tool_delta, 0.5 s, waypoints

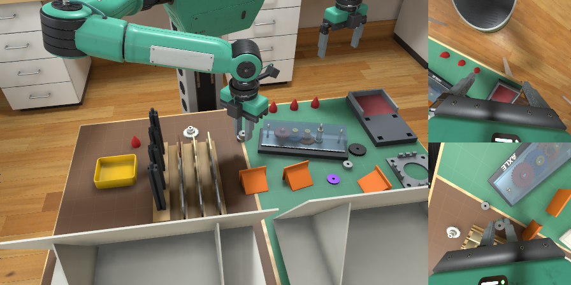R 47 603 679, 0 100 0, 75 0 -67, 23. L 339 520 944, 0 100 0, 90 0 43, 110. Camera 673, -3 68 73, 100 5 0

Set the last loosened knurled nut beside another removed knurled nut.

R485493544500500605477 L500500500500500500500
